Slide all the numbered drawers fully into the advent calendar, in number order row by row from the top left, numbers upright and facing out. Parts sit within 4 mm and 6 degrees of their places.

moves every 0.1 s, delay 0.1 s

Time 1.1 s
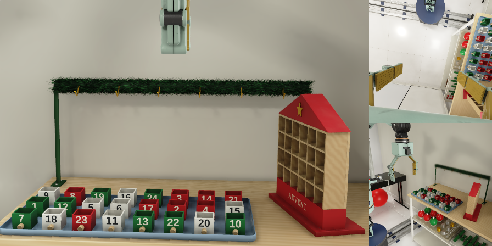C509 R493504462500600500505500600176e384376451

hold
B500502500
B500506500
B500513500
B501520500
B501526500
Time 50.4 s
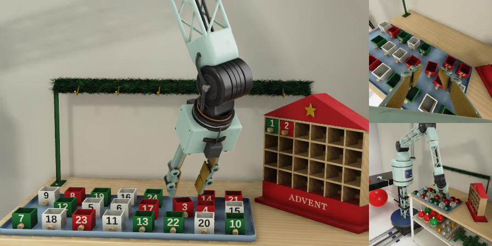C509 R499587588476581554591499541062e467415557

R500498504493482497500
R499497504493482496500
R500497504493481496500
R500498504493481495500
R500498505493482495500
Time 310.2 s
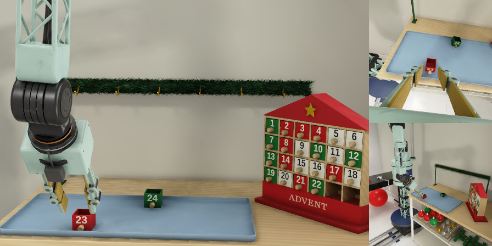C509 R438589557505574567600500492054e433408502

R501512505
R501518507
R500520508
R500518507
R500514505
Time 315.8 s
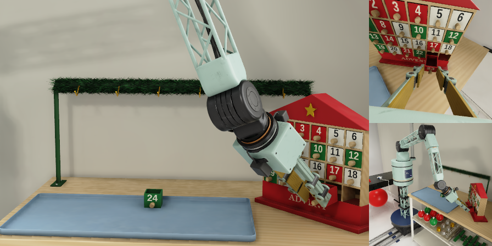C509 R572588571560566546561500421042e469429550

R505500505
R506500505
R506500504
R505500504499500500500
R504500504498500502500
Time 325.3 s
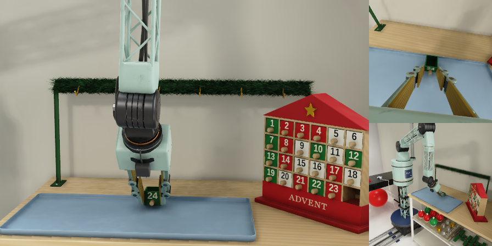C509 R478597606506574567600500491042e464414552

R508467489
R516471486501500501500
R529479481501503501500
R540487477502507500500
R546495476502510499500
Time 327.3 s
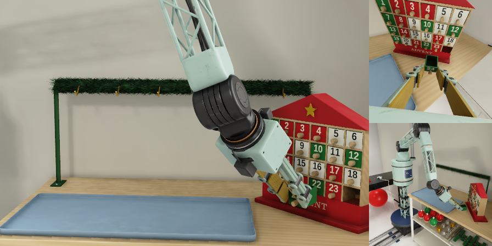C509 R564586559555567550566502425042e465428540

R536505500499506498500
R528504506
R519503508
R512501507
R505501504
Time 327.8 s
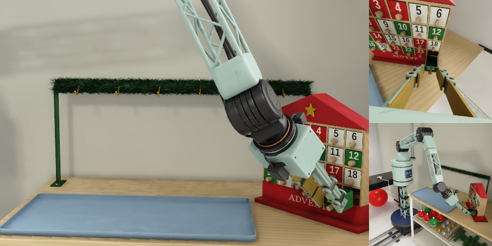C509 R580588560558566547562501422042e469434544

hold
hold
hold
R502500502
R505500504
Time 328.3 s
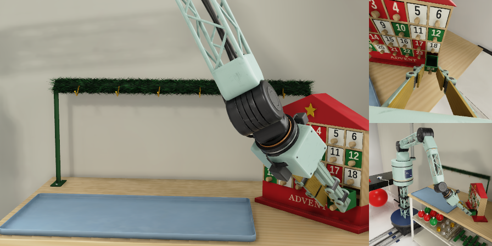C509 R580588561559566546562500421042e469435545

R506500505
R506500505
R505500504499501500500
R504500504498501501500
R505498506497500503500
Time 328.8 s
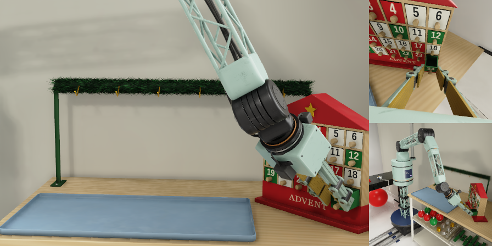C509 R583588563559567546561500421042e470435548

R508497507497500505500
R511497508496500505500
R512497508496500504500
R510498508497500503500
R507499506
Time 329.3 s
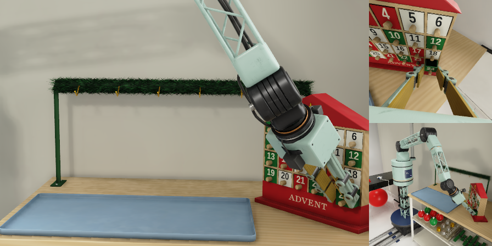C509 R588587567554573542562500421042e472434554

R504500503499501500500
hold
hold
R500500500
R500500500500500500511
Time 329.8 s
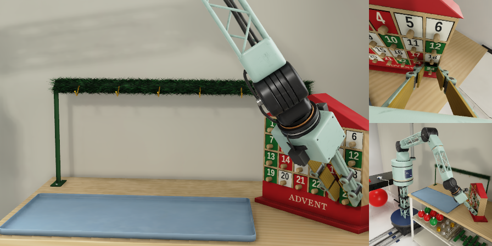C509 R590587568553574541561500421042e472433555

hold
hold
hold
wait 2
R497500498
R493500495
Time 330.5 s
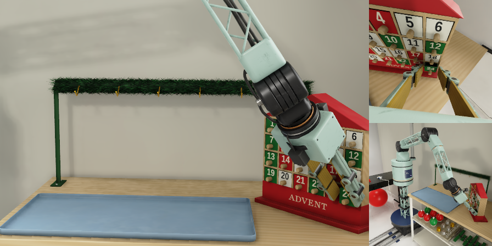C509 R590587568553574541561500421054e472433555

R488501493
R485502494
R482505500
R481509506500499501500
R485511510
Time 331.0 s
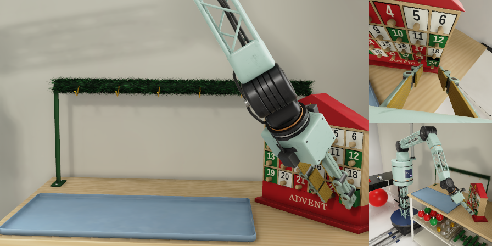C509 R582588567554574541561499421054e470430553

R491511510
R498506509
R504501508
R507499507
R508500506
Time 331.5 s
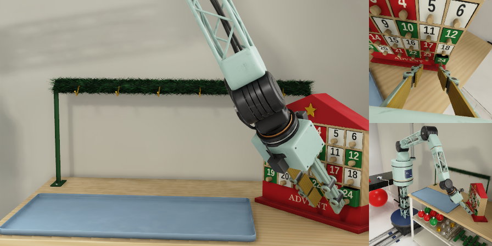C509 R580591572553574541561500421054e472431556

R506500505
R504500504
hold
hold
hold
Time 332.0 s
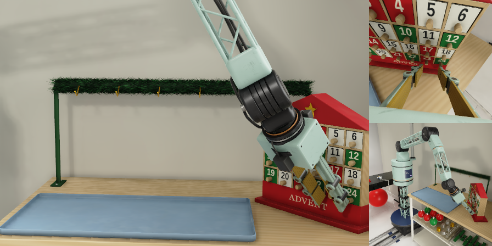C509 R582591573553574541562500421054e472432557

R496499496
R490497492
R481493488
R474488487
R469479493
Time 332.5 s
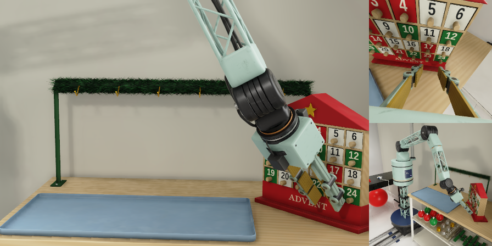C509 R576589570553574541561499421054e469426553

R467470501
R468464510
R471463515
R475465518
R479469518
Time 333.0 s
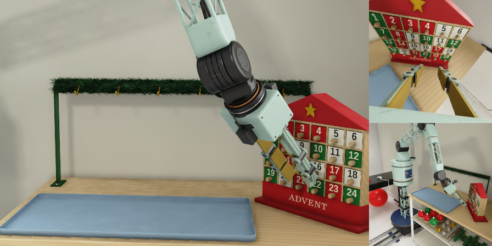C509 R560572573555574540560498420054e461403556

R483475515
R487480512
R491485509
R494490506
hold
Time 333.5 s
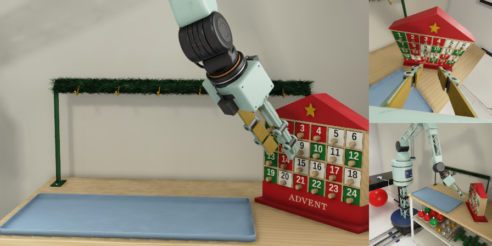C509 R553561579554574540561499421054e456392560

hold
hold
hold
hold
hold
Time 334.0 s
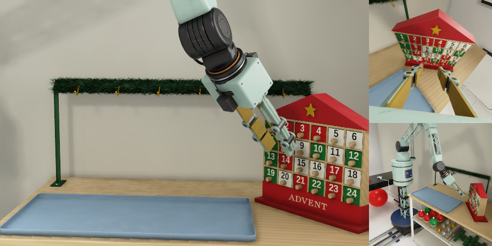C509 R552560579553574541562500421054e456392560

hold
hold
hold
hold
hold
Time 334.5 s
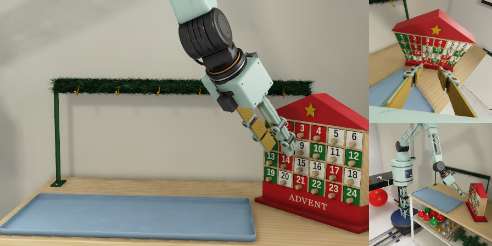C509 R552560579553574541562500421054e456392560

hold
hold
hold
hold
hold
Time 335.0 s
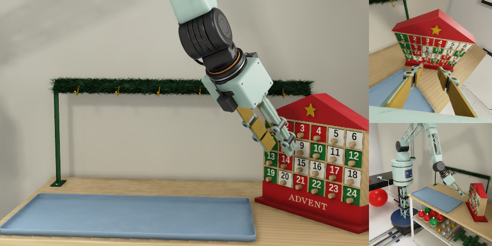C509 R552560579553574541562500421054e456392560

done
